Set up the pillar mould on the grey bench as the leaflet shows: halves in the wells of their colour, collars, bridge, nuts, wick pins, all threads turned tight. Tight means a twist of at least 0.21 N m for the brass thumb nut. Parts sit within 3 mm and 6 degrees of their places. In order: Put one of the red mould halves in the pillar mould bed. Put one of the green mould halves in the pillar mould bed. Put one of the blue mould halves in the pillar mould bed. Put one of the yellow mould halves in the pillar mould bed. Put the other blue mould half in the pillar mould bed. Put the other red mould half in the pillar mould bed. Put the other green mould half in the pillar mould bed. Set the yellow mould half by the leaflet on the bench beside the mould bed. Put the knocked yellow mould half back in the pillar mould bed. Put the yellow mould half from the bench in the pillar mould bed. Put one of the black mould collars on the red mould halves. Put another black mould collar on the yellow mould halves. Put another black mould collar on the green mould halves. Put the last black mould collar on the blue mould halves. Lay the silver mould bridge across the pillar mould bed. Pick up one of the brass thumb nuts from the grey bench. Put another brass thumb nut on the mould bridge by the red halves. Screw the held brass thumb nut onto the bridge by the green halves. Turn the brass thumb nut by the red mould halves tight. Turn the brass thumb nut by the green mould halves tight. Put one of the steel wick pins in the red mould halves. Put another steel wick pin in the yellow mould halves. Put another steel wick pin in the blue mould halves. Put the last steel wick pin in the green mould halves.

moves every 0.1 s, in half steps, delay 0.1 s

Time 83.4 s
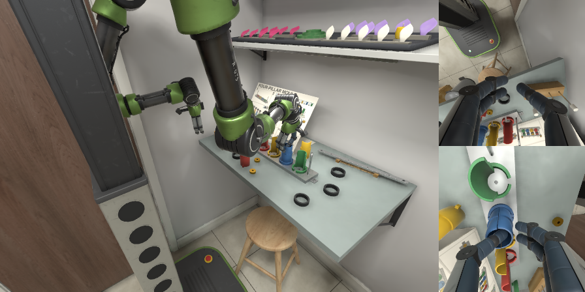C532 R564631452485599505417491445013t500484646i512514647m488514647e508567369 L468614475507600507491493599014t500516646i512485647m488485647e386556421

R487438452501514498500 L587520467491522504500
R476444413499528497500 L610524458490528506500
R465456376497542496500 L626526453489532508500
R459468350494552495500 L635526449487534507500
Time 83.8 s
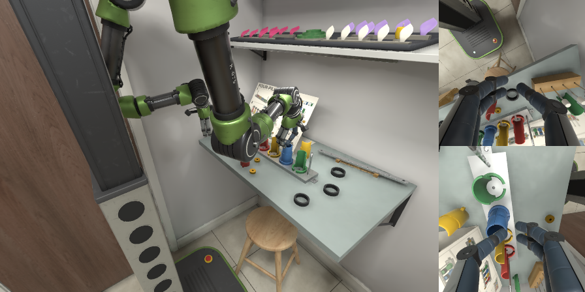C532 R562623447487599507414492450013t500484646i512514647m488514647e504568364 L479617471505600503501497600014t500516646i512485647m488485647e393561429

R455476335495556493500 L639528446487534507500
R453480331495558493500 L633528448488532505500
R452484328495558493500 L622526453491528504500
R451484330495560493500 L602522461491524504500
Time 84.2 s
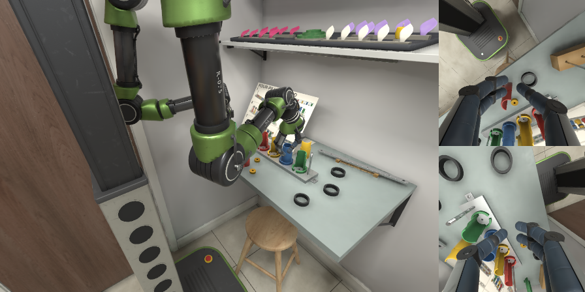C532 R555618419493599508402495481013t500484646i512514647m488514647e488570341 L503622462500600495522505598014t500516646i512485647m488485647e416569438

R449486329496560491500 L579516469494520503500
R448484331496560491500 L554512479495514502500
R449486329496562491500
R450486336497560489500
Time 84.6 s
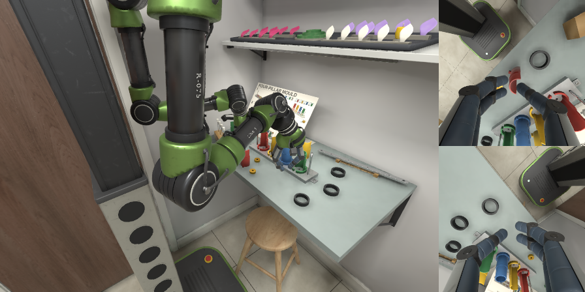C532 R549616396499600507400498510013t500484646i512514647m488514647e476567327 L515625457497600492531508595014t500516646i512485647m488485647e426570439

R453486347497556489500
R458488368496548491500
R467490395497538492500
R477494427497528494500
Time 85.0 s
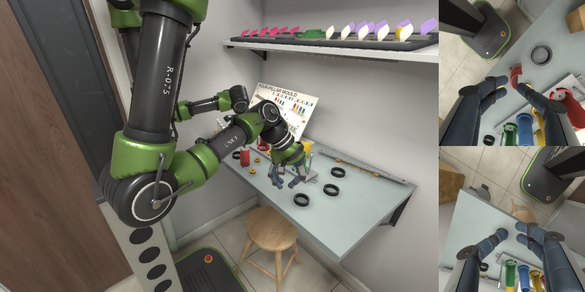C532 R542614371506600506408504540013t500484646i512514647m488514647e459559315 L517625457497600492532509594014t500516646i512485647m488485647e427571439

hold
R493500483
hold
hold
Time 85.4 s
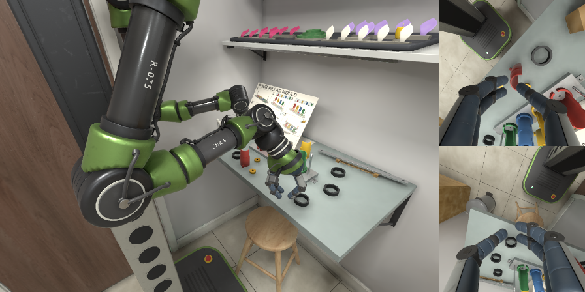C532 R539613362510599504414507550013t500484646i512514647m488514647e453555313 L517625457497600492532509594014t500516646i512485647m488485647e427571439

hold
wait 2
L503520495
L507540490
L507554490
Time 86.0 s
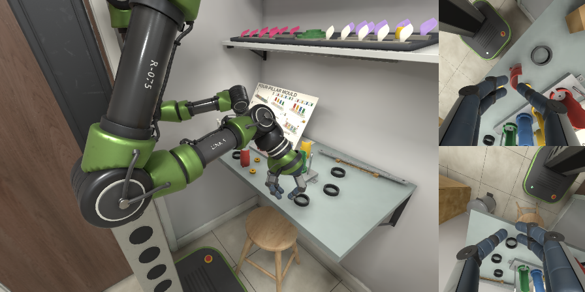C532 R539613362510599503414507551013t500484646i512514647m488514647e453555313 L517626457497600492532509594014t500516646i512485647m488485647e427571439

L504556493
L499540497
L498522499
L498508499
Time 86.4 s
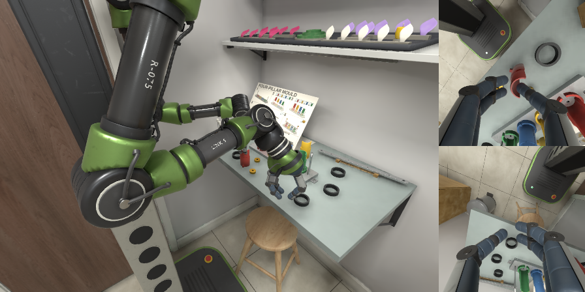C532 R539613362510599503414507551013t500484646i512514647m488514647e453555313 L518635455497600492532509594014t500516646i512485647m488485647e428571440

Lt500495500i500505500m500505500
Lt500494500m500506500
Lt500494500i500505500
Lt500494500i500506500m500506500
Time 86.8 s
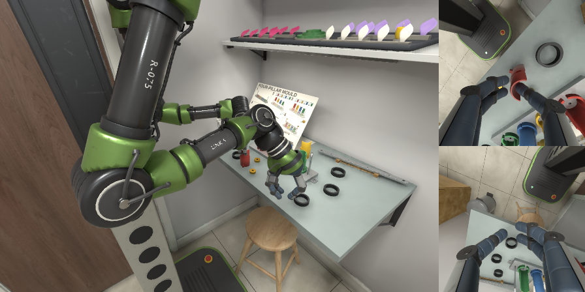C532 R539613362510599503414507551013t500484646i512514647m488514647e453555313 L518635455497600492532509594008t500513646i512488647m488488647e428571440

L500496500t500494500i500506500m500506500
L500486500t500497500i500503500m500503500
L500472500t500495497i500503498m500504498
L498464499t500491495i500506496m500507496
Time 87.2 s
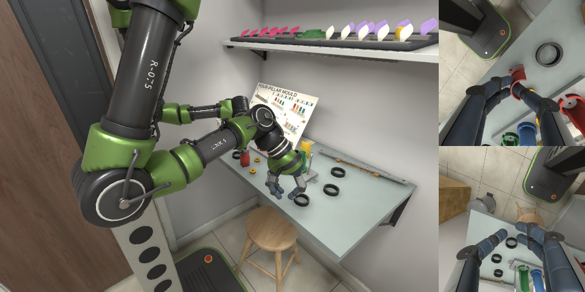C532 R539613362510599503414507551013t500484646i512514647m488514647e453555313 L518635455497600492532509594000t500508647i512493647m488493648e428571440

L497464501t500487493i500509495m500510495
L497476501
hold
hold
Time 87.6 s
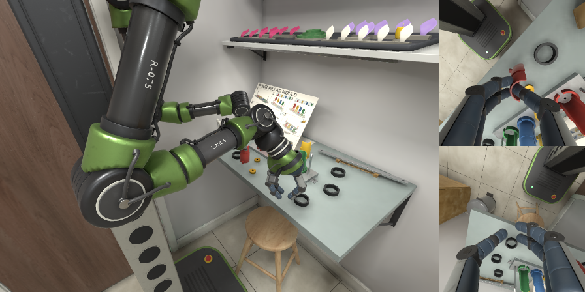C532 R539613362510599503414507551013t500484646i512514647m488514647e453555313 L518630455497600492532509594000t500506645i512494646m488493646e428571440

hold
hold
hold
L508480511500508500500
L518466525500518500500
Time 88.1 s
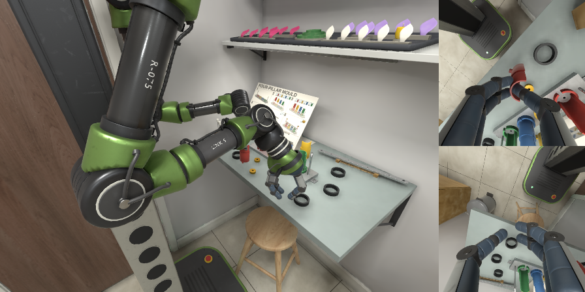C532 R539613362510599503414507551013t500484646i512514647m488514647e453555313 L518629456497600492533509594000t500506645i512494646m488493646e428571440

L541462555499536497500
L560472583499552497500
L579484604499566497500
L584494611501568498500
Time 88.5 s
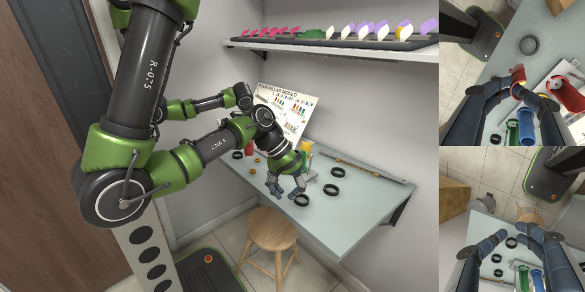C532 R539613361510599503414507551013t500484646i512514647m488514647e453555313 L525624464496600491551510586000t500506645i512494646m488493646e432571440

L580502602502560496500
L570508586502546496500
L555512563500530496500
L542514540
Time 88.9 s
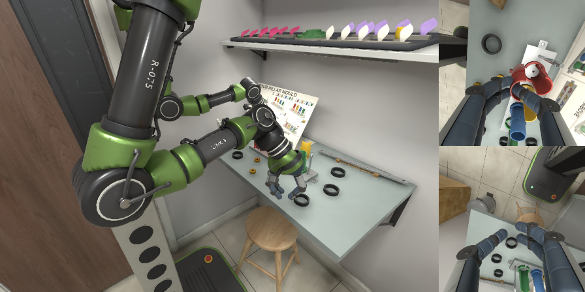C532 R539613362510599503414507551013t500484646i512514647m488514647e453555313 L538625481494600493576509564000t500506645i512494646m488493646e447570445

L525510522
Lt500489495i500508497m500510495
hold
hold
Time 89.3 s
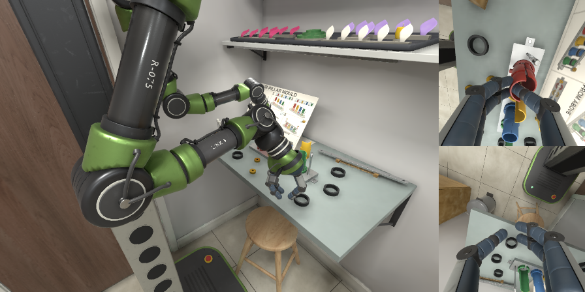C532 R539613362510599503414507551013t500484646i512514647m488514647e453555313 L542627484495600493578509562000t500506645i512494646m488494646e450569446

hold
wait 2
L500500500502500501500
L502502501
L504504502504500502500
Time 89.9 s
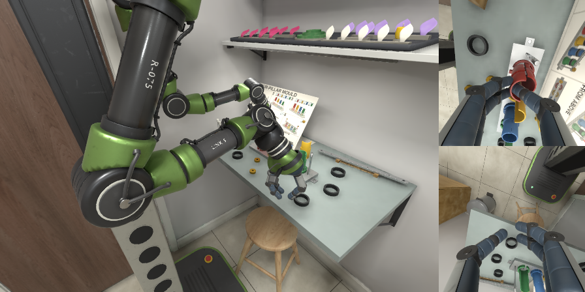C532 R539613362510599503414507551013t500484646i512514647m488514647e453555313 L542627484495600493578508562000t500506645i512494646m488494646e451569446

L505504503
L505506503
L504506502502500501500
L502508501
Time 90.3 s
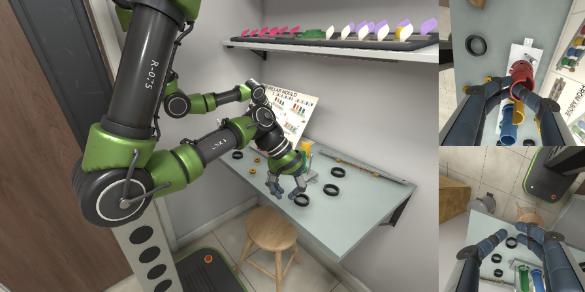C532 R539613362510599503414507551013t500484646i512514647m488514647e453555313 L543628484494600495578508562000t500506645i512494646m488494646e452569447

L500506500
L500506500500500500500
L498506499
L497508501
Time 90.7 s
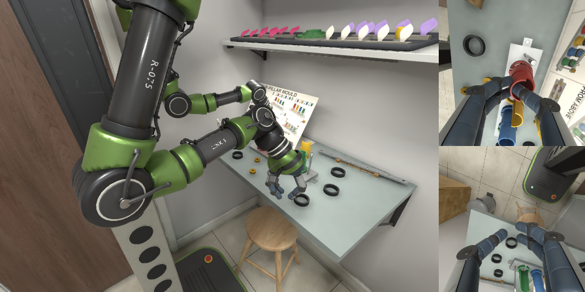C532 R539613362510599503414507551013t500484646i512514647m488514647e453555313 L543629485493600495578508562000t500506645i512494646m488494646e452568447

L497510501
L498510499
L498510499
L496510498
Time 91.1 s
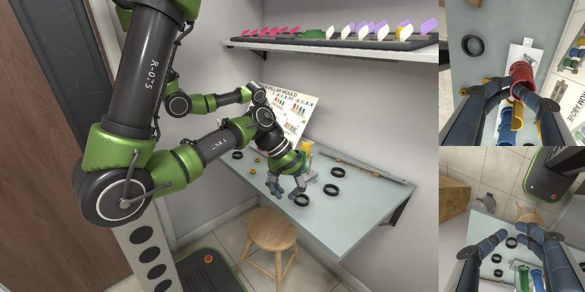C532 R539613362510599503414507551013t500484646i512514647m488514647e453555313 L543631485493600495578508562000t500506645i512494646m488494646e452568447

hold
hold
hold
Lt500492497i500506498m500508497
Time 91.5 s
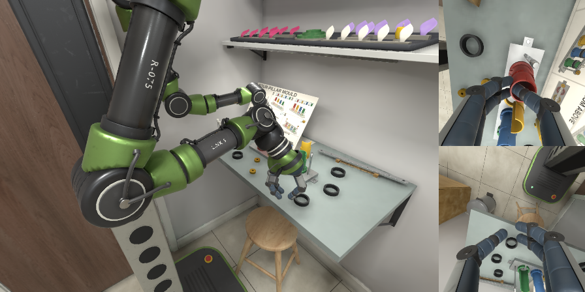C532 R539613362510599503414507551013t500484646i512514647m488514647e453555313 L543632485494600495578508562000t500507645i512494646m488494646e452568447

Lt500497499i500502499m500503499
Lt500501500i500499500m500499500
Lt500502500i500498500m500498500
Lt500503500i500497500m500497500
Lt500504500i500495500m500496500
Lt500507500i500494500m500494500
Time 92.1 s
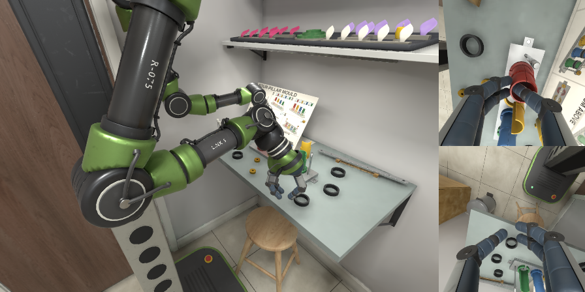C532 R539613362510599503414507551013t500484646i512514647m488514647e453555313 L543632485493600495578508562002t500510645i512491646m488491646e452569447

hold
Lt500504500
hold
L498494499i500499500
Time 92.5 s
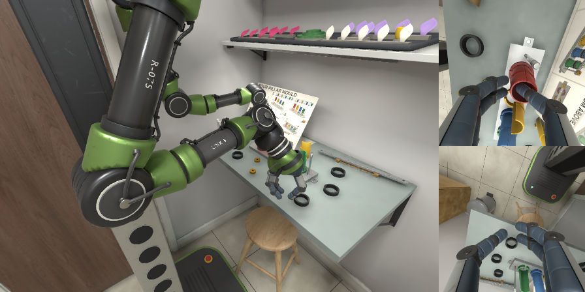C532 R539613362510599503414507551013t500484646i512514647m488514647e453555313 L543632485493600495578508562012t500515645i512486646m488486646e452569447

L498474499
L497452501500496500500i500499500m500499500
L490430511501478498500
L481418524501454498500
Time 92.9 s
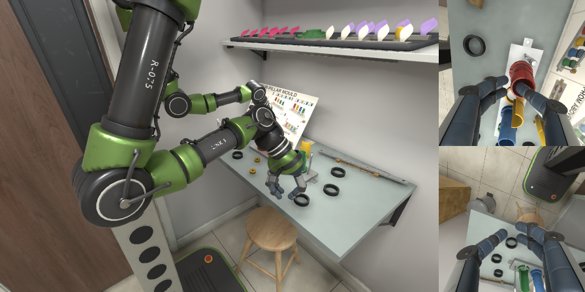C532 R539613362510599503414507551013t500484646i512514647m488514647e453555313 L543626485494600495576508564013t500516645i512486646m488485646e452569447

L466424543502426496500
L457438561501404494500
L449462577501390494500
L444484586501382494500
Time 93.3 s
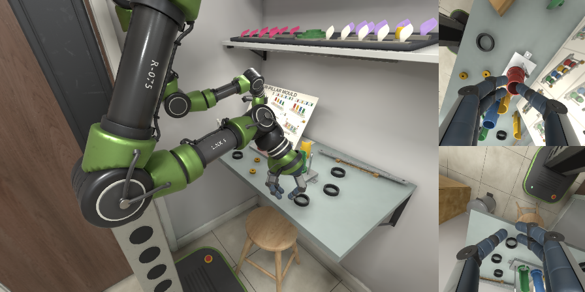C532 R539613362510599503414507551013t500484646i512514647m488514647e453555313 L538617492498600493547507588013t500516645i512485646m488485646e451569447

L440504593500380496500
L439516595500378496500
L436524597503378495500
L436528597504378493500
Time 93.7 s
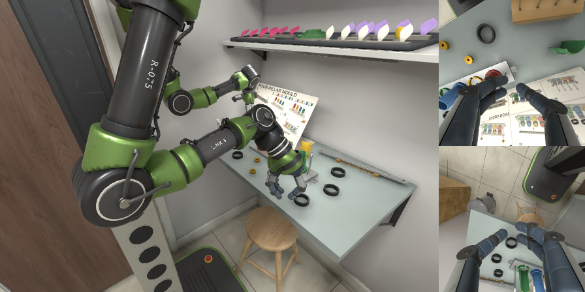C532 R539613362510599503414507551013t500484646i512514647m488514647e453555313 L529617506506600494483507598013t500516645i512485646m488485646e453568450

L433530598505380494500
L434530596505382494500
L438528589505388494500
L442524580505398494500
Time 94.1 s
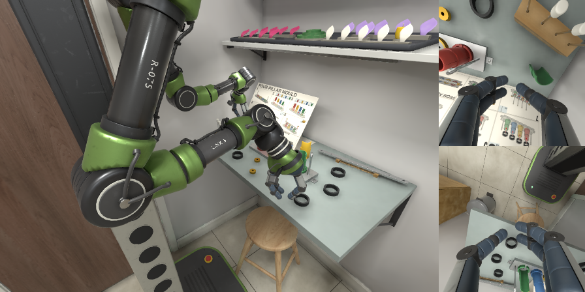C532 R539613362510599503414507551013t500484646i512514647m488514647e453555313 L518622524512599503421508561014t500516645i512485646m488485646e457566458

L453520564505418496500
L463514549505438496500
L476508528504462497500
L488504514503480499500
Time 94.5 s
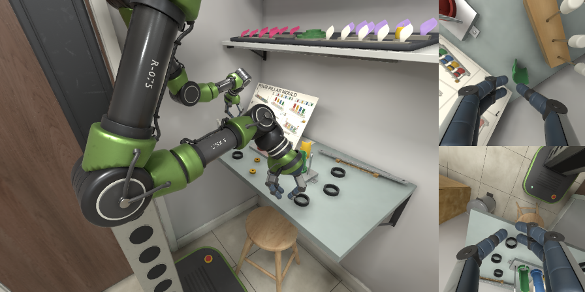C532 R539613362510599503414507551013t500484646i512514647m488514647e453555313 L512625533512599510404509527014t500516645i512485646m488485646e459564464

hold
hold
hold
hold
hold
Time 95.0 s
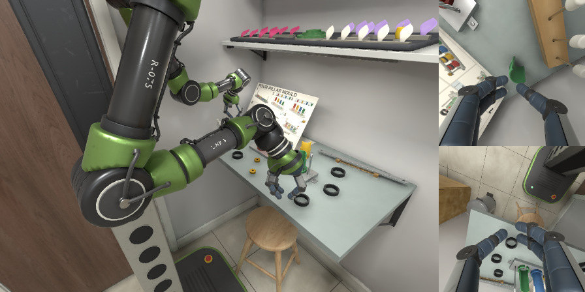C532 R539613362510599503414507551013t500484646i512514647m488514647e453555313 L512626534511599511403509523014t500516645i512485646m488485646e459564464

L503518490
L507536483
L507552481
L504556488
L501540494
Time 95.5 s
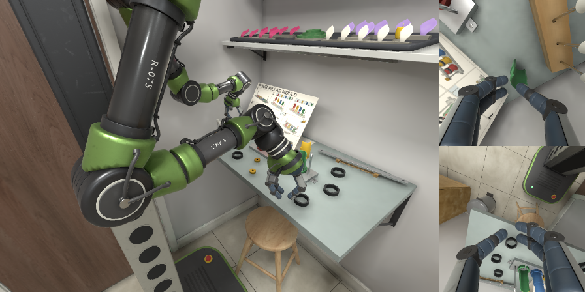C532 R539613362510599503414507551013t500484646i512514647m488514647e453555313 L512630532511599511403509523014t500516645i512485646m488485646e460564464

L499522497
hold
Lt500497500i500503500m500504500
Lt500496500i500504500m500505500
